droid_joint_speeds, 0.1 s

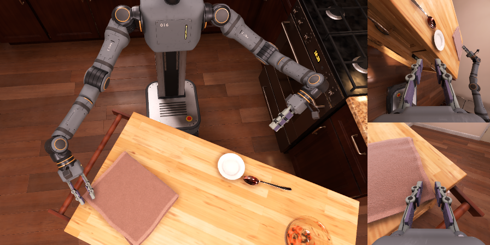R joints 66 26 30 55 -61 -56, 796 -401 941, 75 34 -56, 41 -91 0, 30. L joints 38 52 75 95 -90 15, 599 388 1016, 47 -67 -57, 2 -64 77, 30. Torso joints 618. Camera 1002 -78 1948, -44 8 -90, 11 99 3

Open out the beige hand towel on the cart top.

[0.03, 0.00, -0.06, 0.00, 0.01, -0.03, 0.72, 0.01, -0.02, -0.01, -0.02, -0.01, 0.00, 0.72, 0.000]
